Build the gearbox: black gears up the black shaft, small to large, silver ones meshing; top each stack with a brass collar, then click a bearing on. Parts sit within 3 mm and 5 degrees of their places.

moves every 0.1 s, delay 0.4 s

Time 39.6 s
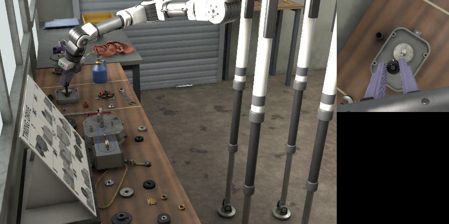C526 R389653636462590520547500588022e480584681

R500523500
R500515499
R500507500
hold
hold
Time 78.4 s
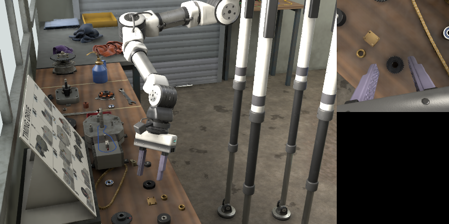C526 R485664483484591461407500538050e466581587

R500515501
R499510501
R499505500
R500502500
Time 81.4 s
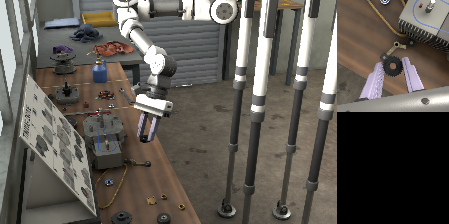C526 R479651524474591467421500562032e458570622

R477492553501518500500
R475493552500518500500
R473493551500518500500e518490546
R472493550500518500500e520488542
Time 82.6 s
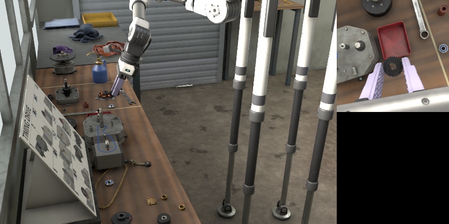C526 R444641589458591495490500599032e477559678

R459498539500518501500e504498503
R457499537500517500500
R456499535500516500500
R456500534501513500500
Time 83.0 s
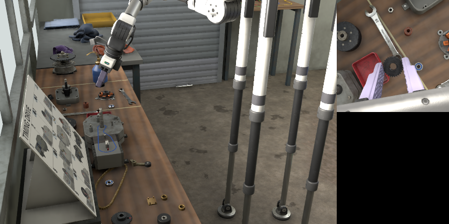C526 R427640607458591506516500599032e482559684

R456502533501511501500
R455505532500508501500
R458509529500505501500
R470515520500503500500
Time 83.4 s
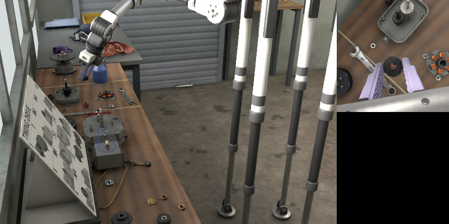C526 R408640623462591516539500592032e481559684

R484518510
R494512503
hold
hold
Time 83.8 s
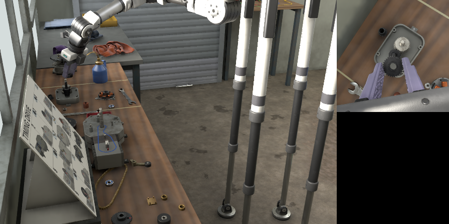C526 R391644635463591520547500588032e478565680

hold
hold
hold
hold
hold
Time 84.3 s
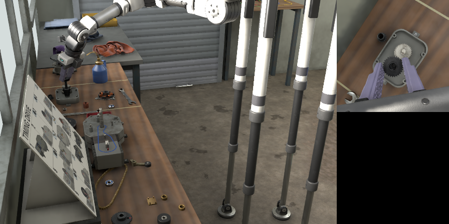C526 R389647636463591520547500588032e477567680

R500503500
R500506500
R500509500
R500509500
R500509500
R500508500
R501505500
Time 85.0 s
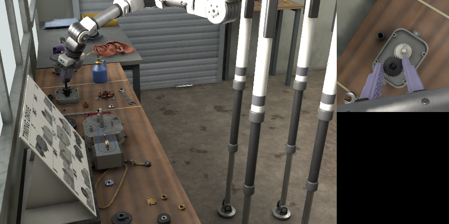C526 R389649636463591520547500588032e477568680

R501505500
hold
hold
R501502500
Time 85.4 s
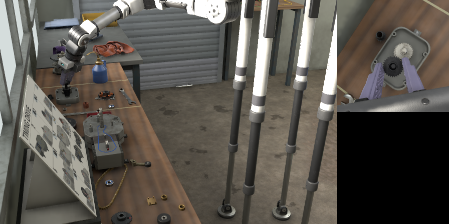C526 R389651636462590520547500588032e477569679

R500500500
R500499501
R500498500
R500498500
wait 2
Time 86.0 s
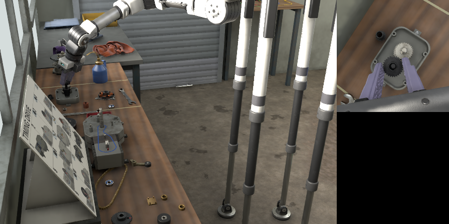C526 R389651636463591520547500588032e477569679

R500500501
hold
R500501501
R500502500
R500502500
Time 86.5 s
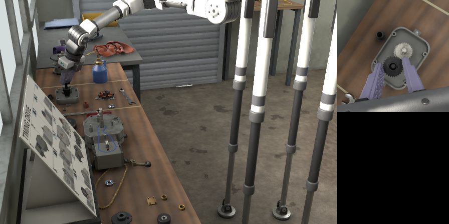C526 R389651636463591520547500588032e477569679

R500502500
R500503500
R500503500
hold
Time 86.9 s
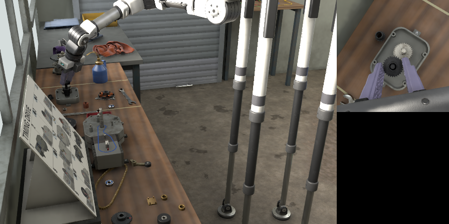C526 R389652636463591520547500588032e477569679

hold
hold
R500505500
R500509500
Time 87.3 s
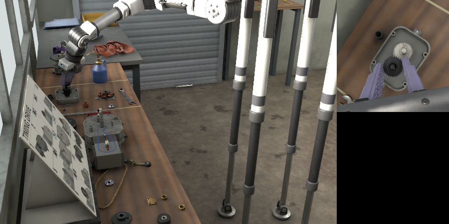C526 R389653636463591520547500588032e477570679

R500510500
R500507500
hold
R500501500
hold
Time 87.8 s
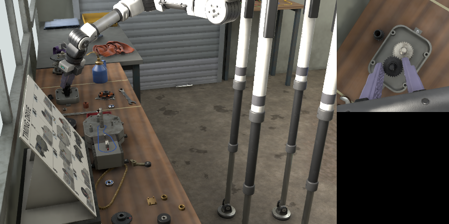C526 R389656636463591520547500588032e477572679

hold
R500501500500500500512
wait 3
R502493499
R505481497
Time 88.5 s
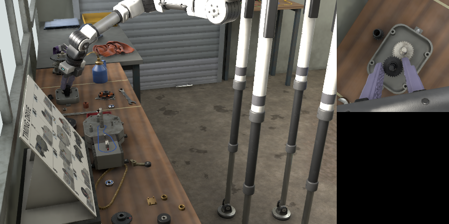C526 R389656636463591520547500588033e477572679

R509472489500499500503
R511470476500497500500
R511479467500493500500
R508493462500487500500
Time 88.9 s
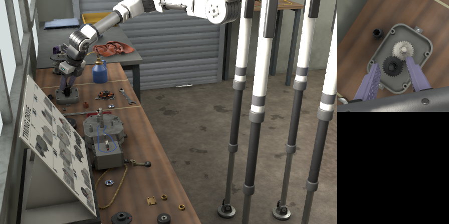C526 R390655636463591520547500588044e477570680

R505502465500483500500
R504504471500482501500
R503504475500482501500
R503503477500482500500
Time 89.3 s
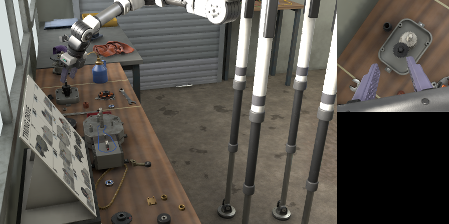C526 R394644625461591517540500592047e476565678

R503503478500481500500
R503503478500481500500
R503503478500482500500
R503502478500482501500e498498497
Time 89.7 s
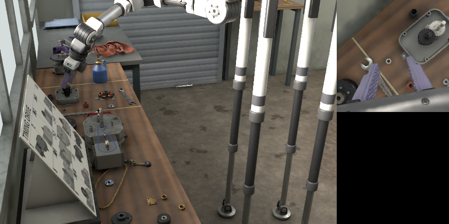C526 R396646612457590506514500599047e475566677

R503503479500482501500
R503502479500482500500
R503503478500482500500
R503503478499481500500
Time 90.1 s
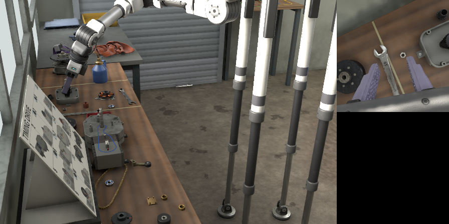C526 R397647603457590494486500599047e474566675

R503503478499481500500
R503502479500482501500
R504502478500482501500
R503503478500482500500
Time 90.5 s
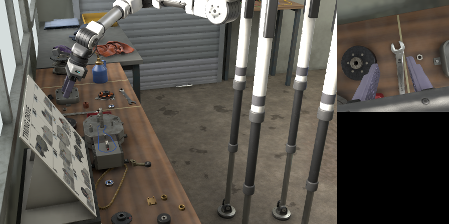C526 R399648593460590483460500591047e473567674

R503503478500482500500
R503503479499481500500
R504503478499481500500
R504503479500482500500
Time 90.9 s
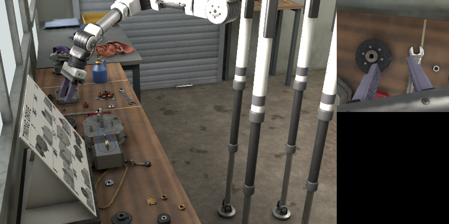C526 R400649584465589472436500577047e471570671

R504502478500482500500
R503503478499482500500
R503503479499481500500
R503503479500481500500
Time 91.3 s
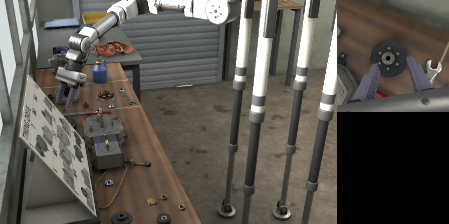C526 R402651575475589463417500556047e468574666

R504502478500482501500
R504503478500482501500
R503503479500482500500
R503503479499482500500
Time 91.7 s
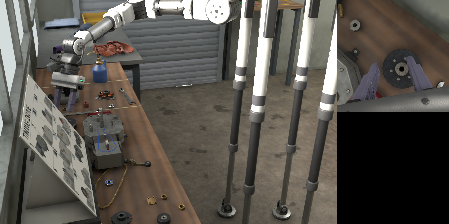C526 R403652565486589456405500531047e466579660

R503502478499481500500
R504502478500481500500
R504503477500482500500
R504504476500482500500
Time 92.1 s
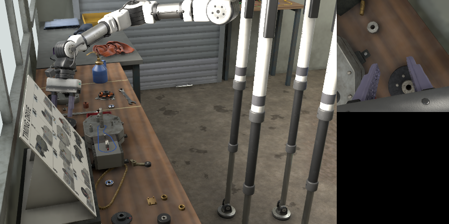C526 R405653556498589454400500505047e463583650

R506509472500483500500
R509517468500484500500
R510521469499488500500
R508520477500494500500
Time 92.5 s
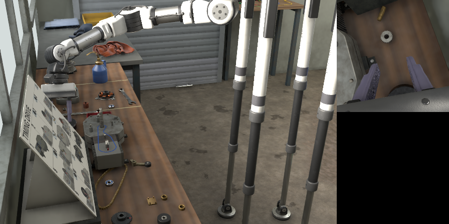C526 R407654546511589455403500477047e460587637

R505514488500498500500
R502506496
hold
hold
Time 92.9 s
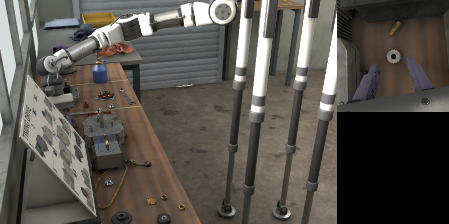C526 R410661533520588457410500457047e460591621

R500500500
R500504500
R500512499
R500515499
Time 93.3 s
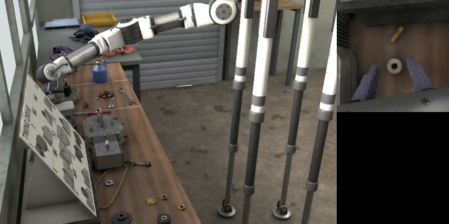C526 R411664531521588458410500456047e460592620

R500513500
R500508501
R500503500
hold
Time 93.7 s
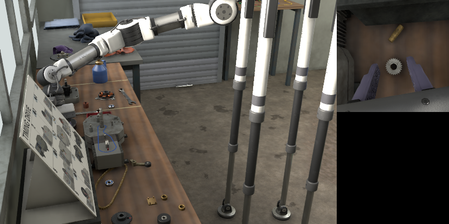C526 R411668531521588458410500456047e461594619

R500500500500500500460
R500500500500500500460
R500500500500500500460
hold
R500500500500500500460
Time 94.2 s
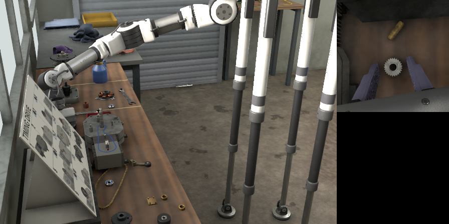C526 R411670531521588458410500456047e461595618

R500500500500500500471
hold
hold
hold
hold
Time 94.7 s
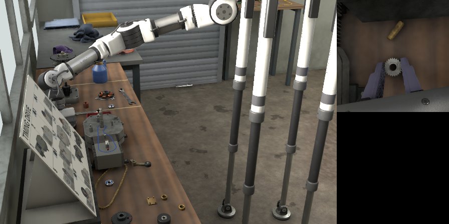C526 R411670531521588458410500456027e461595618

R498487505
R495475512
R492467524500501501500
R492467534500502500500
R490472543500503499500
R490478547500504499500
R491482550500504500500
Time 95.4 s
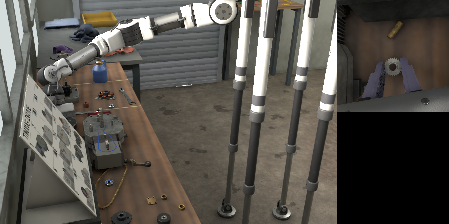C526 R410663535520588458410500457027e460591625

R491483550500505500500
R491485551500505500500
R490487551500505500500
R490488551500505500500
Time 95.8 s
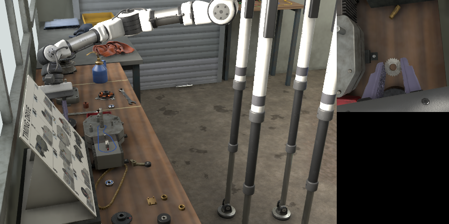C526 R406652553518588457408500461027e461586643

R490489551500505499500
R490490551500505499500
R490491552500505500500
R490493552500505500500
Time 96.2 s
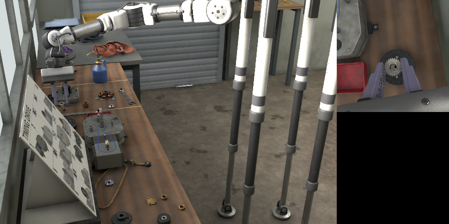C526 R401645576514588455405499469027e465583658

R490494553500505500500
R490496553501505500500
R490498552501505500500
R490499552500505500500
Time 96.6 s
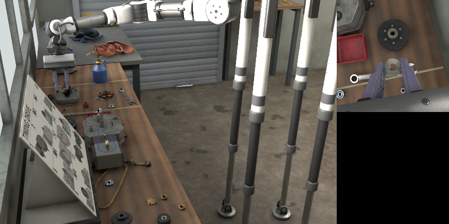C526 R397641598511588454403500476027e471581669

R489501552500505500500
R490505551
R491510546500502500500
R494516529
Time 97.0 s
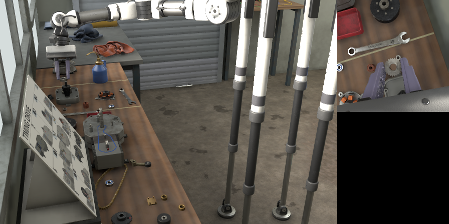C526 R392640621508588454401500483027e474580675

R497519512
R499513502
hold
hold
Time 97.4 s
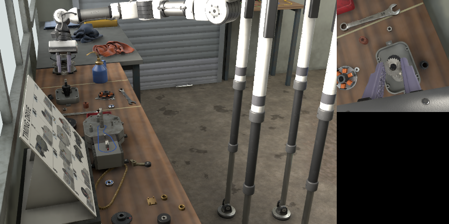C526 R388643642506588453401500488027e474582675

R500504500
R500508499
R500510499
R500509500
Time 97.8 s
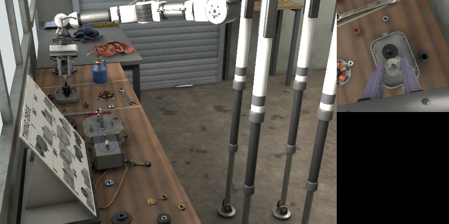C526 R387647643506588453401500488027e474584674

R500509500
R500508500
hold
hold
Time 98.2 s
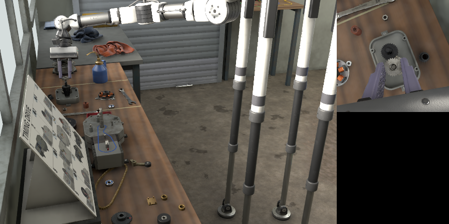C526 R387650643506588453401500488027e474586673

R500499500
hold
R500501500
R500505500
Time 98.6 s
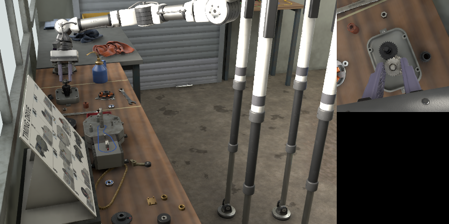C526 R387653643506588453401500488027e474587672

R500509500
R500509500
R500507500
R500504500
hold
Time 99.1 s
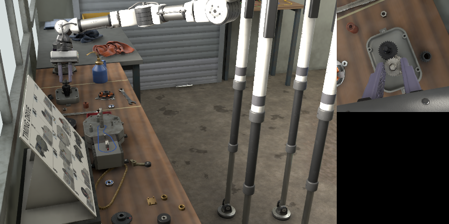C526 R387655643506588453401500488027e473588672

hold
hold
R500501500500501500513
hold
hold
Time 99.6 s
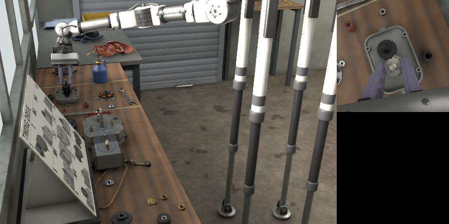C526 R387656643506588453401500488027e473589671

hold
R500497500
R500486503
R502475505500500500496
R512471499
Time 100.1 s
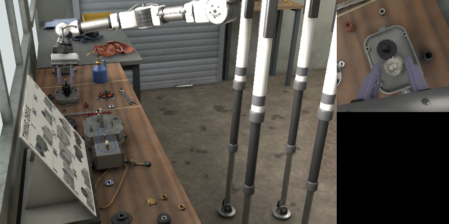C526 R387657643505588453401500489040e473589671

R525474488e522485533
R535485478501501500500
R541496471500503500500
R542502466500505499500
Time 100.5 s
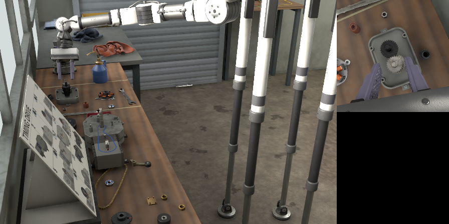C526 R389648643505588453401500489040e476585677

R541503465500506499500
R540504465500507500500
R539504464500509500500
R538503463500510500500
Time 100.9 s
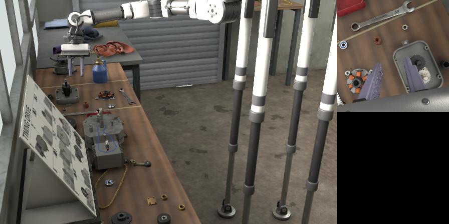C526 R406644632503589454400500493036e489582691

R538503462500510500500
R537503462500511499500
R536503461500511499500
R534504460500510500500
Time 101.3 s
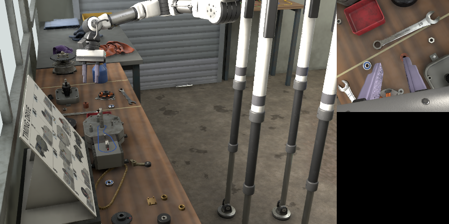C526 R423646616497589455400499506036e497580697

R533504459500510500500
R533503459500511500500e486501490
R532503459500511500500e483508487
R531503458500511499500
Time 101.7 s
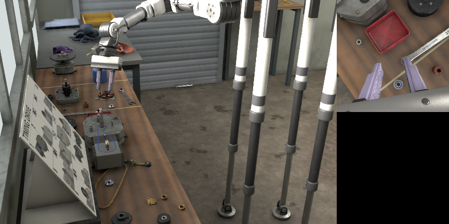C526 R439647600490589456402499522036e497576698

R529503456500511499500
R528503456500511500500
R528503455500511500500
R527503455500511500500
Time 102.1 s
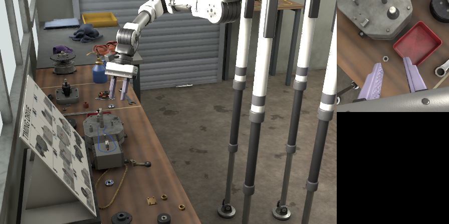C526 R453648582483589459407500537036e489579691

R526503454500511500500
R524503453500511499500
R523503453500511499500
R523503452500511500500
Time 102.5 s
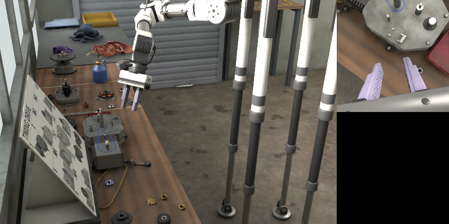C526 R466650562477590462414499551036e476588675

R522503452499511500500
R521503452500511500500
R520502451500511500500
R519502450500510500500
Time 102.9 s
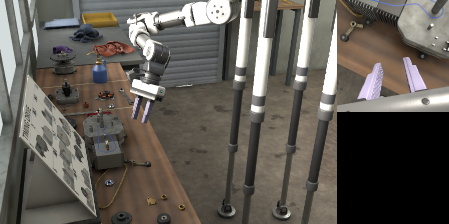C526 R476651542472590467424500564036e465598648

R518503450500510499500
R516503450500510500500
R515503449499510500500
R515502449499510500500
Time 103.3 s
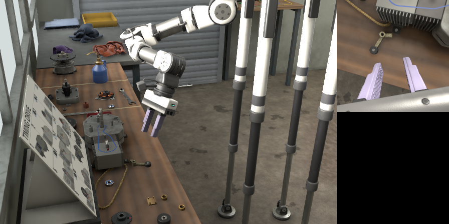C526 R485652521467590472435500576036e464604619

R514502449500509500500
R512503448500507500500
R510504448499505500500
R507510450499503500500
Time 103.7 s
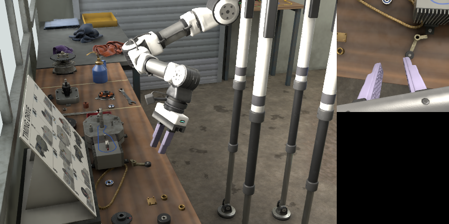C526 R492654499464591478448500585036e471605592

R502516455499502500500
R497520470
R493519485499500500500
R494512495
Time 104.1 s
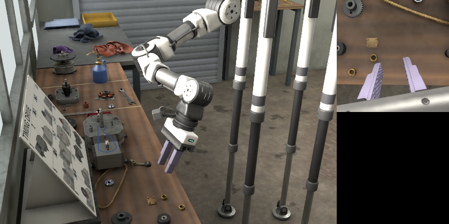C526 R497657477462591482456499590036e482603571

R497504499
hold
hold
hold
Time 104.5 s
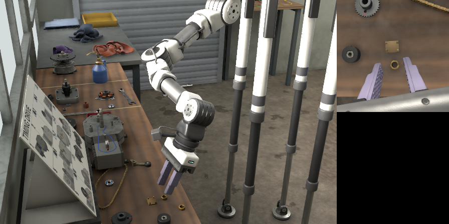C526 R496664469462591482457499590036e488604565

hold
R499507500
R499515500
R500515500
R500510500
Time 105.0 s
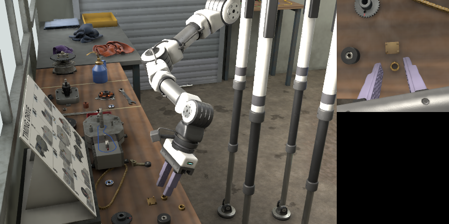C526 R495664469462591482456500590036e488604565

R500506501
hold
R500500500
R500499499500500500464
